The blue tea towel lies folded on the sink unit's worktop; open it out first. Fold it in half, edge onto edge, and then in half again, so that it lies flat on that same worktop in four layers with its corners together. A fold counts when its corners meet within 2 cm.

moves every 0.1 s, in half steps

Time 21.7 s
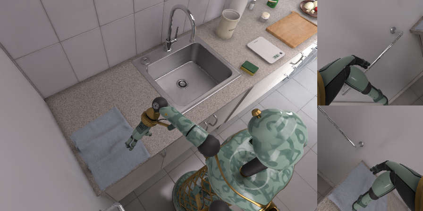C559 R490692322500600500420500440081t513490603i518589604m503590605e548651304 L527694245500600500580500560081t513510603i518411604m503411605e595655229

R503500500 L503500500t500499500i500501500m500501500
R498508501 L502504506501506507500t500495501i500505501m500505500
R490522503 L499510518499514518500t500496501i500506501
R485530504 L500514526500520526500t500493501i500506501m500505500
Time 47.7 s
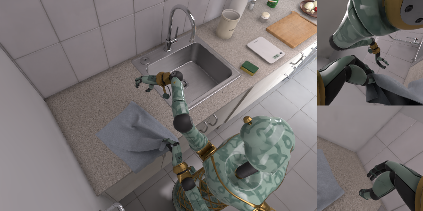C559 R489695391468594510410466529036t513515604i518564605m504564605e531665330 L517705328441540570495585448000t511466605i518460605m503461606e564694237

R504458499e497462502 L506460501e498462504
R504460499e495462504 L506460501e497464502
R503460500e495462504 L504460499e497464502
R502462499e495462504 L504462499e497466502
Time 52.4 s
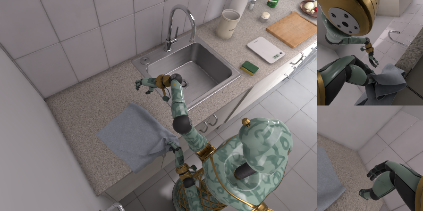C559 R489701391468594510410466529036t513515604i518564605m504564605e531668329 L525734335447533578504593463000t510465604i517459605m503458606e560724241

Lt502523500i500475501m500475499
Lt503526500i500476500m501477499
Lt501520500i500482500m500487499
Lt501514500i500493499
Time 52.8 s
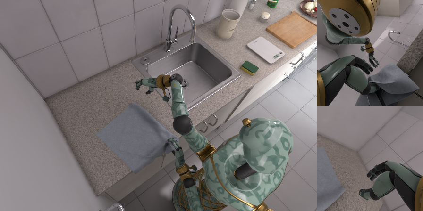C559 R490701391468594510410466529036t513515604i518564605m504564605e531668329 L526733335446533578504593463035t513483604i517435605m504434605e560723241

Lt500511500i500498500m500499500
Lt500506500
hold
Lt500501500
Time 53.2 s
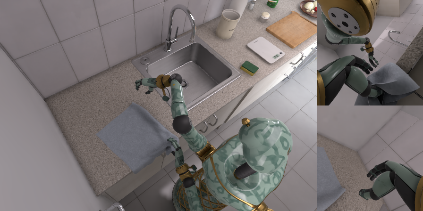C559 R489701391468594510410466529036t513515604i518564605m504564605e531668329 L525734335447533578504593463047t513493604i518433605m504433605e560724241

Lt500498500
Lt500496500
Lt500495500
hold
L503500500
hold
Lt500498501
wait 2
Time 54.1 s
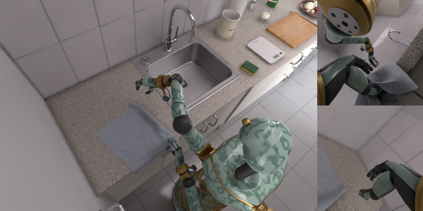C559 R489701391468594510410466529036t513515604i518564605m504564605e531668329 L525734335447533578504593463043t513489605i518433605m504433605e560724241

Lt499498500
L505500496
L511502481502500496500t499497500
L519506465505500491500t500498500
R503498498 L522508457507500489500t501500500
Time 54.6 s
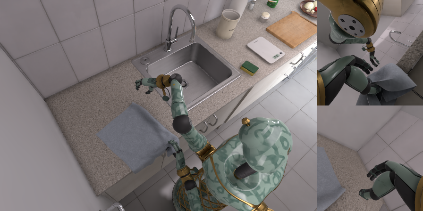C559 R489701392468594510410466529036t513515604i518564605m504564605e531668330 L527735331448534578507593464041t512487605i518433605m504433605e561724237

L524508456505502491500
L522508457505502491500
L521508458505502491500
L522508460504502489500
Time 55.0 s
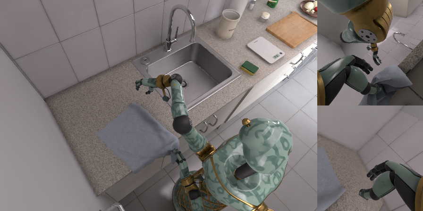C559 R489701391468594510410466529036t513515604i518564605m504564605e531668329 L532736321451534580514594468042t513487605i518433605m504433605e564725228

L520506464503502490500
L512504480
L505502494
hold
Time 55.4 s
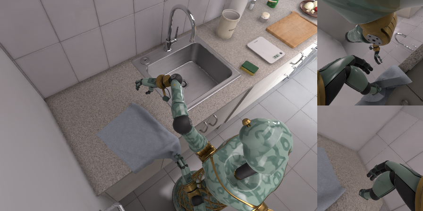C559 R489701391468594510410466529036t513515604i518564605m504564605e531668330 L534737316453535581518594469042t513487605i518433605m504433605e567724224

L503500500
hold
hold
hold
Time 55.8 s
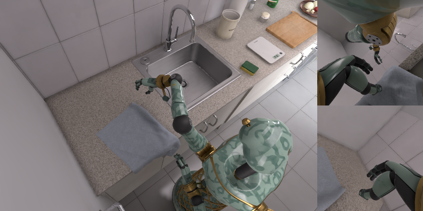C559 R489701391468594510410466529036t513515604i518564605m504564605e531668330 L534737317453535581518594469042t513487605i518433605m504433605e567724224

hold
hold
hold
hold
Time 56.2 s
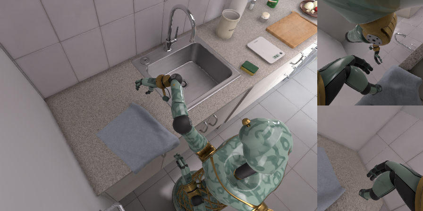C559 R489701391468594510410466529036t513515604i518564605m504564605e531668330 L534737317453535581518594469042t513487605i518433605m504433605e567724224

hold
hold
hold
hold
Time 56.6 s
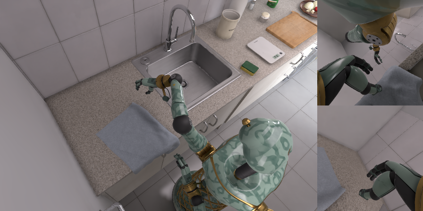C559 R489701391468594510410466529036t513515604i518564605m504564605e531668330 L534737317453535581518594469042t513487605i518433605m504433605e567724224

hold
hold
hold
hold
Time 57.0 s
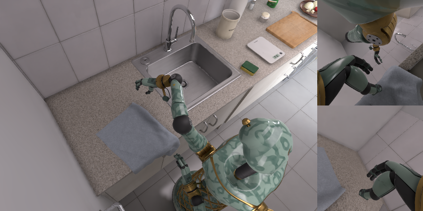C559 R489701391468594510410466529036t513515604i518564605m504564605e531668330 L534737317453535581518594469042t513487605i518433605m504433605e567724224

hold
hold
hold
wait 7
R493504491499498498500i500499500m500499500 L497504492509498485500
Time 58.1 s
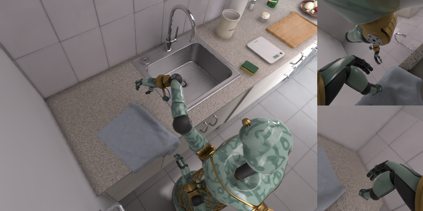C559 R489701391468594510410466529036t513515604i518564605m504564605e531668330 L534737316454535581519593470042t513487605i518433605m504433605e567724224

R482508481499496496500 L489508486516496472500
R477508477499496496500 L485508481518496468500
R478508479499496496500 L486508483518498468500
R478510479499496496500 L488508484518498468500
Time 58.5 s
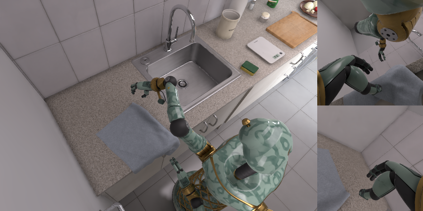C559 R484703386471595508408470526035t513515604i518563605m504563605e529669327 L530739313461534585542589484042t513487605i518433605m504433605e568728222

R480510480498496494500 L488508484517498466500e509518493
R480508480498494494500 L489510483517498466500
R478508479499494496500 L488510481518496468500
R478510479499496496500 L486508483518496468500
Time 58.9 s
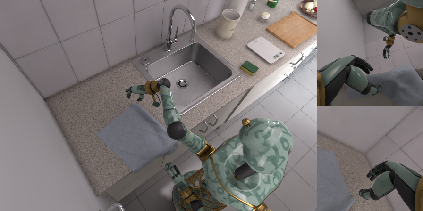C559 R478706382475597506406475523035t513515604i518563605m504563605e526671325 L527741309467532589564577496042t513487605i517433605m504433605e571731220

R478510479499496496500 L486508483518498468500
R478508479499496496500 L486508483517498469500
R478508479499496496500 L488508484517496469500
R480510478499494496500 L488510484517496466500
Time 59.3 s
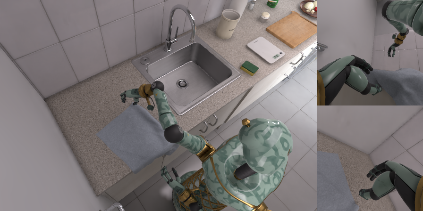C559 R473708377479598505404478520035t513515604i518563605m504563605e523673323 L524743306472527592581559507042t513487605i517433605m504433605e572733218

R481510479498496497500 L488510484517498466500
R478508479496496495500 L489508486518498468500
R478508479498496494500 L489508486519496470500
R478510479499496496500 L487510487521496471500
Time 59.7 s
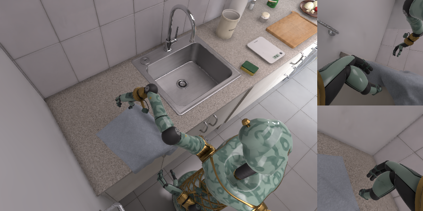C559 R468710372483599503403483517035t513515604i518563605m504563605e521675321 L521745303476520595592536515042t513487605i517433605m504433605e574734217

R478510479499494496500 L489510489523496472500
R478510479499494496500 L490508490525496473500
R481510479499496496500 L489510493525496473500
R481510479500496497500 L488510491525496473500
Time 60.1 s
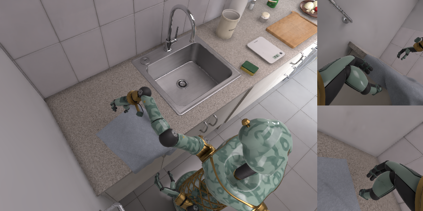C559 R463712368487599502402486514035t513515604i518563605m504563605e519678320 L518747301477508597596515522042t513487605i517433605m504433605e575738217

R481512479499494498500 L489508493525498473500
R483514478499494498500 L489508493525496473500
R483514478500494497500 L489510493523496472500
R481512479500494497500 L489508493525496473500
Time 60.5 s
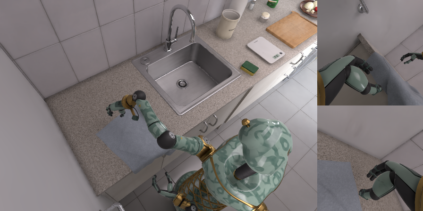C559 R458716363489599501401489509035t513515604i518563605m504563605e517680319 L514748299474493596596487525042t513487605i517433605m504433605e576741218

R483514478499494496500 L489508493525496473500
R483514478 L491508495525496473500
R483514478499496498500 L491508495525496473500
R483514478500494497500 L489508493525496473500
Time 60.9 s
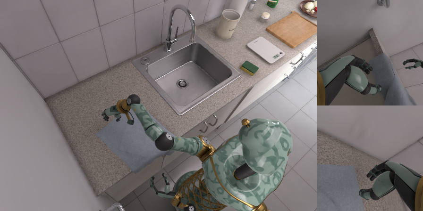C559 R453719358492600500401492506035t513515604i518563605m504563605e515683318 L511750298468481593590462523042t513487605i517433605m504433605e577743219

R483514478500494497500 L489508493525498473500
R483514478499494498500 L491508495525498473500
R483514478499494498500 L490508497525496473500
R483514478500494497500 L492506499526496475500
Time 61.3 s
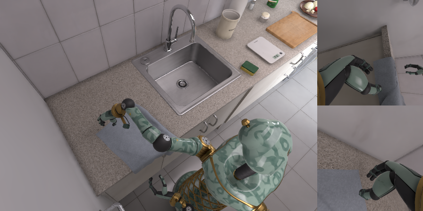C559 R448722353494600500400494501035t513515604i518563605m504563605e513685318 L508752297461471587579441515042t513487605i517433605m504433605e577745220

R482514481500494497500 L490506500527498476500
R485514481500494497500 L490506500529498475500
R486512483499496498500 L488504501529498475500
R489512486499498498500 L488504501528498478500
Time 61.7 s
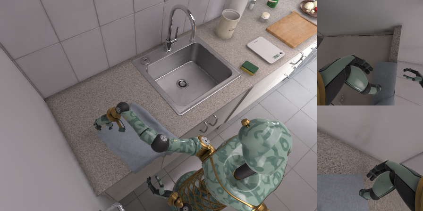C559 R444726350496600500400496498035t513515604i518563605m504563605e511688318 L505752297454460579567425501042t513487605i517433605m504433605e577747222

R490512487 L491506502528498478500
R494512489500498500500 L491504502528498478500
R495510491 L490504503528500478500
R497510492 L490504503529498475500
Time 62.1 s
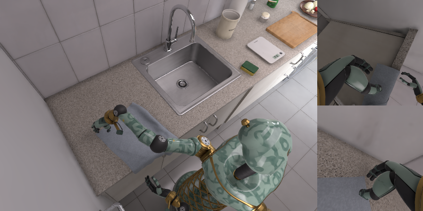C559 R442728348497600500400497497035t513515604i518563605m504563605e510690318 L502753297445453569553416484042t513487605i517433605m504433605e577750225

R496510495 L491504505529498475500
R498510497 L490502503528498478500
R499510496 L491502502527498479500
R502506496 L497502502516500485500
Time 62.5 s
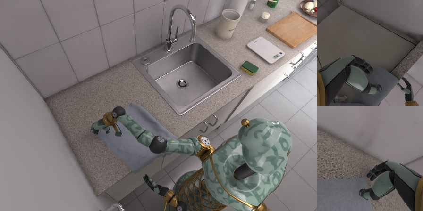C559 R441730347497600500400497497035t513515604i518563605m504563605e509692318 L499754297437450559540414469042t513487605i517433605m504433605e576751228

hold
hold
hold
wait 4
R506510498
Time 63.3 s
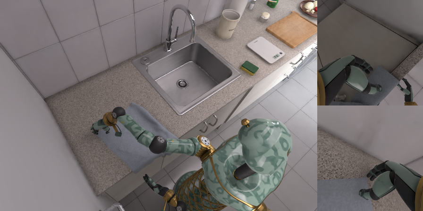C559 R440731347497600500400497497035t513515604i518563605m504563605e509692318 L499754297436450558537413467042t513487605i517433605m504433605e576750228

R508522497
R506526495500502500500
R506524495
R506514498
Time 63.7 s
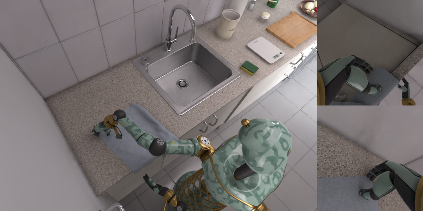C559 R441735346497600500400497498035t513515604i518563605m504563605e509693316 L499754297436450558537413467042t513487605i517433605m504433605e576750228

R504504499
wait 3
R504502499
hold
R504504499
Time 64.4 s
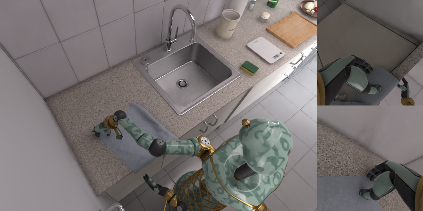C559 R441736346497600500400497498035t513516604i518563605m504563605e509694316 L499754297436450558537413467042t513487605i517433605m504433605e576750228

R503504500
hold
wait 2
Rt500504500i500495500m500495500
hold
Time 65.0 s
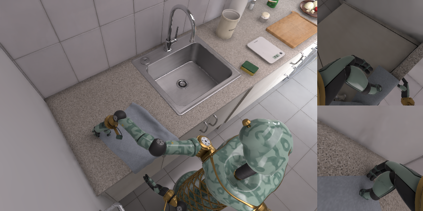C559 R441737346497600500400497498034t513516604i518563605m504563605e509694316 L499754297436450558537413467042t513487605i517433605m504433605e576750228

Ri500495500m500495500 L502500499
Rt500504500i500495500m500495500
Rt500504500i500495500m500495500
Rt500504500i500495500m500495500
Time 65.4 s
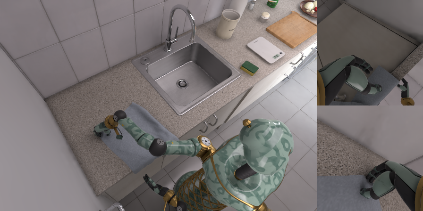C559 R441737346497600500400497498024t513518604i518555605m504556605e509694316 L499754297436450558537413467042t513487605i517433605m504433605e576750228

Rt500505500i500495500m500495500
Rt500505500i500495500m500495500
Rt500505500i500495500m500495500
Rt500506500i500495500m500495500
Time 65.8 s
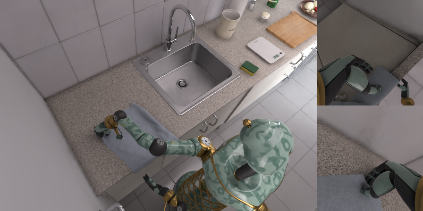C559 R441736346497600500400497498016t512522605i518550605m504550605e509694316 L499754297436450558537413467042t513487605i517433605m504433605e576750228

Rt500506500i500495500m500495500
Rt500506500i500494500m500495500
Rt500507500i500494500m500495500
Rt501507500i500494499m500495500
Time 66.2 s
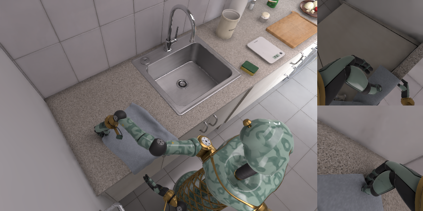C559 R441736346497600500400497498005t512526605i518544606m504544605e509694316 L499754297436450558537413467042t513487605i517433605m504433605e576750228

Rt501508499i500494498m500495500
Rt501508499m500495500
Rt501505499i500498500m500499500
Rt502519494i498489496m500495497
Rt504532484i497480489m501491493
